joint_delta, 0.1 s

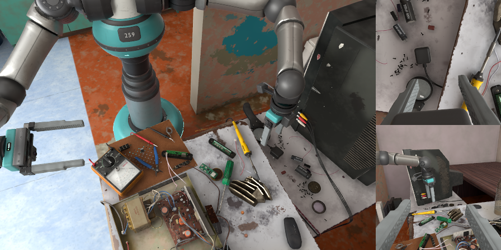R joints 45 41 -14 78 -52 87 -55, 457 -144 1020, 4 100 -7, 99 -5 -13, 80. L joints 84 70 -91 92 84 -80 48, 423 381 799, 9 4 -100, 44 -90 0, 58. Torso joints 130. Camera 780 19 1535, -52 13 -84, 22 98 1

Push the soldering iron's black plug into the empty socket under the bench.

R500500500499500500500500 L471486498414511525440500
